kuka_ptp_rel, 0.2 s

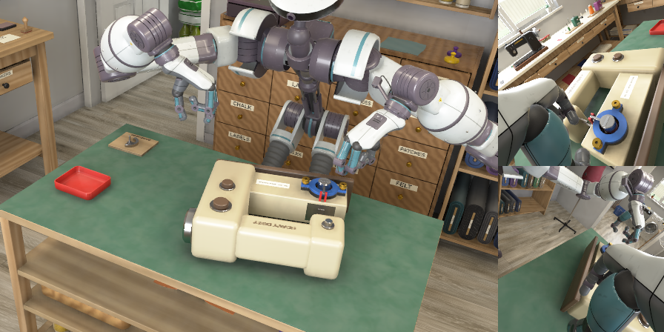R joints 121 38 -56 95 116 -95 -42, 690 -91 212, 0 0 -100, -27 96 0, 26, tips 21 26 153, 22 90 154, 9 54 93. L joints 96 69 -31 116 85 -83 19, 676 341 175, 0 -9 -100, -92 39 -3, 26, tips 24 -26 133, 25 -91 135, 8 -54 93. Torso joints 278. Base. Camera 1873 537 874, -80 -31 -52, -41 91 8

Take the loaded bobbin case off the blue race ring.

R: GRIP(26.4)
L: PTP_REL {A1 2.96, A2 -0.39, A3 -3.69, A4 0.25, A5 -0.06, A6 0.93, A7 0.09}
L: GRIP(26.3)
